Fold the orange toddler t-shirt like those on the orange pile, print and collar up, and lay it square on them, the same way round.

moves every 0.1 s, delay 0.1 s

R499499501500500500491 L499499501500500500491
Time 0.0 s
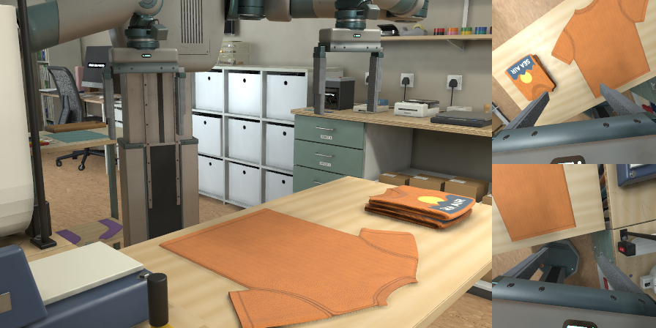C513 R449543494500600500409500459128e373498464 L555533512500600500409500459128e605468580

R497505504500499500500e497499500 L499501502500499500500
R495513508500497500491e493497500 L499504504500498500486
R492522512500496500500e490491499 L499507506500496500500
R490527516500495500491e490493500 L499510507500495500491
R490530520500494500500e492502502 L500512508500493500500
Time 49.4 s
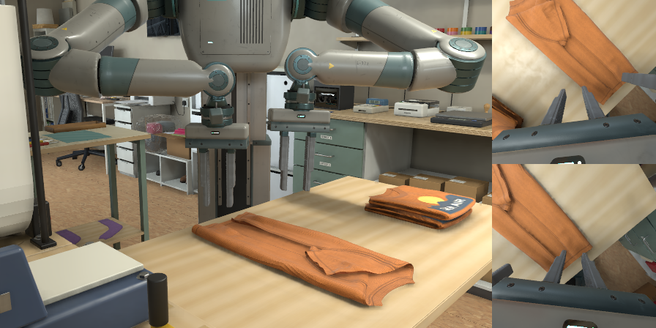C513 R485582498500600500401500511039e400507495 L527575504496599490401495489040e613507516

R491508496500518500500 L468513518495523501500
R492508497500517500500 L470513516496523501500
R494509497500517500500 L473514514496523501500
R494509497499517500500 L475515512496522500500e481506492
R495510498499516500500 L478515509495521500500
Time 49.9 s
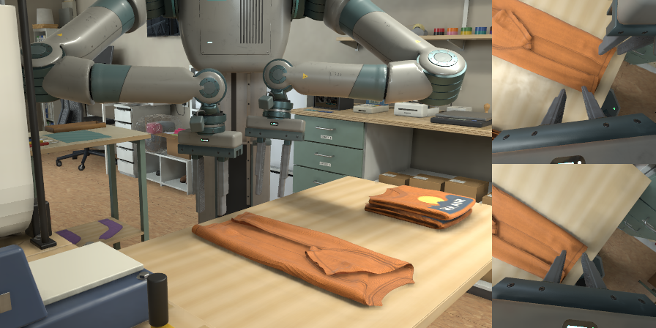C513 R481585496500600500407500536039e397511498 L514580512492599485403495523040e602513512

R496511499500516500500 L479515506495521500500
R497510499500515500500 L482515504496520501500
R498510500500514500500 L485515503497519501500
R499510500500513500500 L488514502497517501500
R499509500500512500500 L489513501497516500500
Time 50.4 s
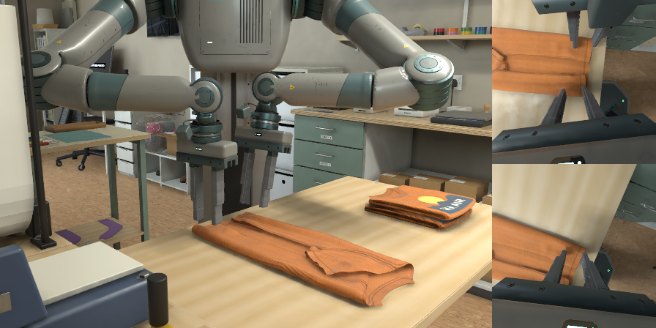C513 R479590495500600500419500558039e395515501 L504587515486597482416498554040e596515510

R499509501500511500500 L491512500497514500500
R500507501499509500500 L492510499497512500500
R500505501 L495507499498508501500
hold
R500500501500501500500
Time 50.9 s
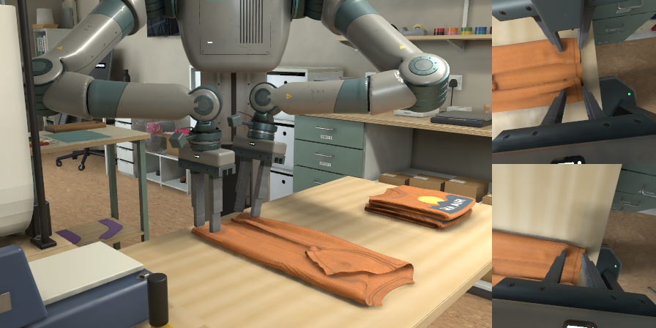C513 R479594494500600500428500570039e395518503 L500592515482597482428500569040e594516509

L500499501500500500497
L500499501500500500496
hold
L500499501500500500503
hold
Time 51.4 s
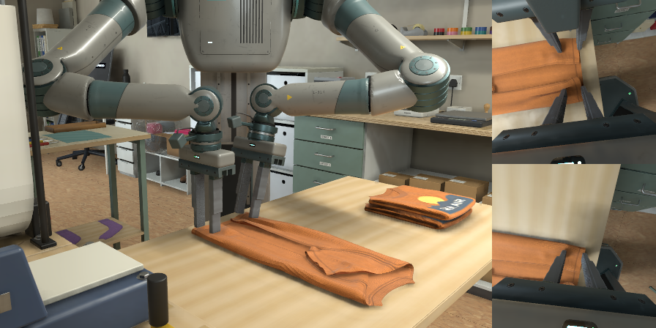C513 R479594494500600500429500570039e395518503 L500593514481597482429500570036e594516509

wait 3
R501499501 L501500501
hold
R502499501
hold
hold
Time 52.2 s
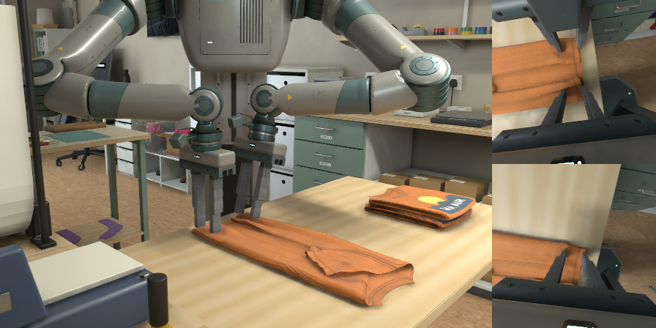C513 R480594494500600500429500570039e396518503 L501593514482597482429500570039e595516510

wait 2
R501501500 L501500500
R502502499 L502502498
R502504499 L502504498
R501506499 L501505498
R501507500 L500506499
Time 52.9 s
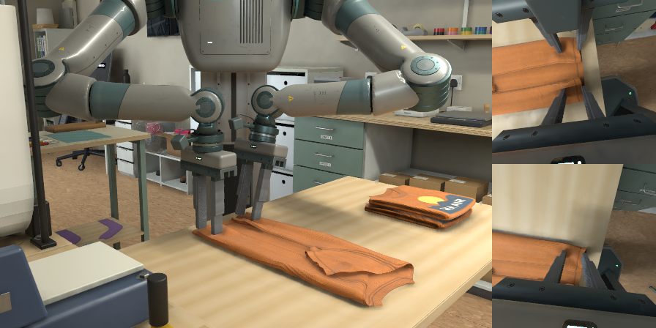C513 R480595494500600500429500570039e396518503 L501594514482597482429500570039e595516510

R500507501 L499506499
R500505501 L499505500
L499504500
R500502501
L499502500
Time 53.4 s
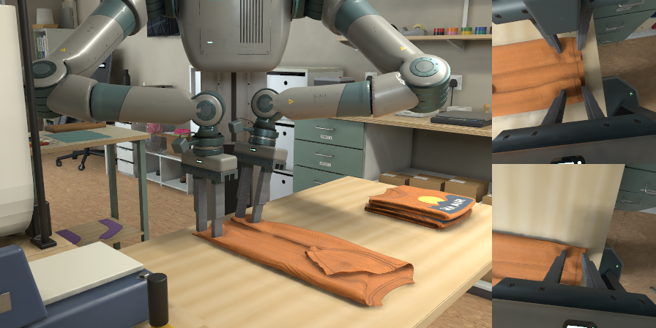C513 R480596494500600500429500570039e397519503 L501595513482597481429500570039e595516510

hold
hold
hold
R500502501500500500494 L500502500500500500494
R501502500 L501501499
R502502498500500500495 L502502498500500500494
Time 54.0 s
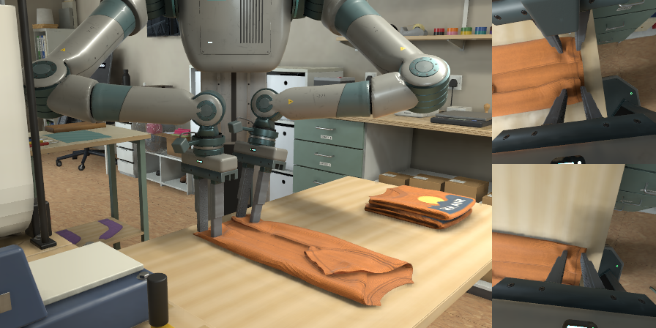C513 R480596494499600500429500570033e397519503 L501595513482597481429500570033e595516510

R503502497 L503502497
R504502497500500499494 L504502497500500501495
R504502497 L504502496
R504502497500500499495 L504502497500500500495
R504502497 L505502496
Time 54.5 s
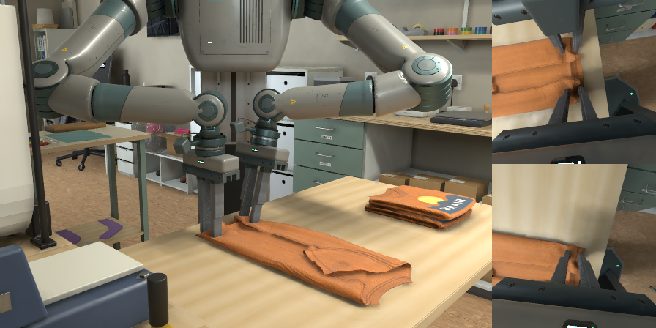C513 R481596493500600500429500570023e398519502 L502595512481597482429500570023e596516510

R504502497500500500494 L505502497500500500495
R504502497 L505502496
R504502497499500500494 L504502497500500500494
hold
R501502499499500500496 L502502500500500500497
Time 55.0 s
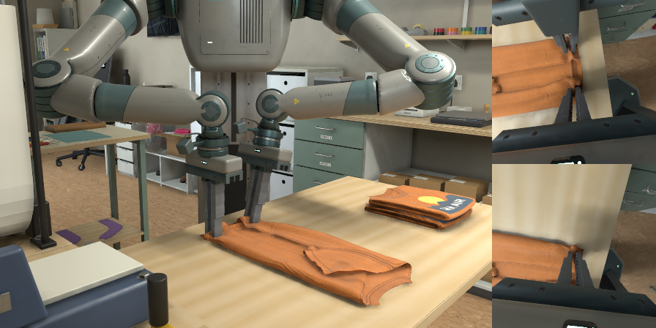C513 R483596491499600500429500570008e400519501 L503595511481596482429500570008e598515511

R500502500
L501503500
hold
R500502500500500499497 L501502501500500499497
hold
hold
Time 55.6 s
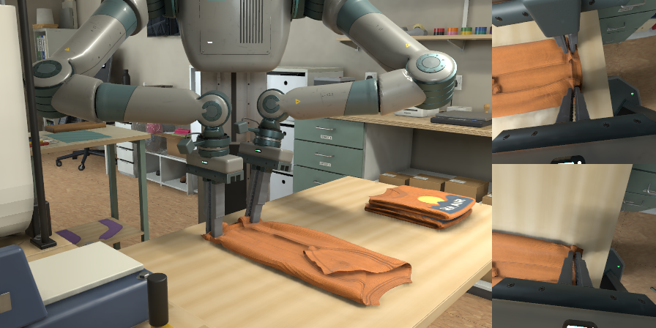C513 R483596491499600500429500570006e400519501 L503595510481596482429499570005e598515511

R500503500
L501503501
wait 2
R501493499499500499500 L502493499500500499500
R503484497498500498500 L503484498499499497500
R505476495497500498500 L505476496498499497500
